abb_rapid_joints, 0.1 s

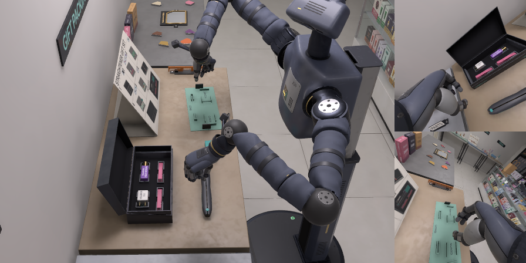R joints 126 50 -131 124 -83 106 5, 394 -332 1075, 12 -7 -99, -49 -87 0, 22, tips 15 29 125, 24 65 126, 6 66 126, -10 40 66, -21 39 59. L joints 71 68 -64 129 60 -79 55, 479 249 1081, 0 0 -100, -100 9 0, 10, tips 15 -29 124, 15 -65 125, 6 -43 74, -10 -40 66, -21 -40 60. Torso joints 755. Base. Camera 624 1247 2112, -11 -76 -64, -99 14 1
T_ROB_R: MoveAbsJ [126.3,50.3,-131.3,123.7,-82.6,105.6,4.9], vmax, fine, tool0;
T_ROB_R: g_MoveTo 21.5;
T_ROB_R: Set_thumb [15.4,28.9,124.8];
T_ROB_R: Set_index [23.5,65.4,125.8];
T_ROB_R: Set_middle [6.4,65.5,125.6];
T_ROB_R: Set_ring [-9.7,40.4,65.9];
T_ROB_R: Set_little [-21.0,39.3,59.3];
T_ROB_L: MoveAbsJ [71.1,68.4,-64.2,129.3,59.9,-78.6,54.6], vmax, fine, tool0;
T_ROB_L: g_MoveTo 10.1;
T_ROB_L: Set_thumb [15.3,-29.1,123.9];
T_ROB_L: Set_index [15.1,-65.0,125.2];
T_ROB_L: Set_middle [6.3,-43.4,73.9];
T_ROB_L: Set_ring [-9.6,-39.9,65.9];
T_ROB_L: Set_little [-21.0,-39.5,59.6];
Set_torso [755.4];
Set_base [0.0,0.0,0.0];

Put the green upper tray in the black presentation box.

T_ROB_R: MoveAbsJ [122.4,51.4,-133.1,119.9,-80.9,104.3,13.5], vmax, fine, tool0;
T_ROB_R: g_MoveTo 18.9;
T_ROB_R: Set_thumb [15.4,31.6,123.3];
T_ROB_R: Set_index [23.5,64.0,125.2];
T_ROB_R: Set_middle [6.4,61.8,124.7];
T_ROB_R: Set_ring [-9.8,40.5,65.4];
T_ROB_R: Set_little [-21.6,39.1,59.2];
T_ROB_L: g_MoveTo 10.2;
T_ROB_L: Set_thumb [15.5,-29.6,124.0];
T_ROB_L: Set_index [14.9,-64.1,125.1];
T_ROB_L: Set_middle [6.2,-43.6,74.1];
T_ROB_L: Set_ring [-9.7,-39.8,65.8];
T_ROB_L: Set_little [-21.7,-39.6,58.9];
Set_base [-0.1,0.0,0.0];
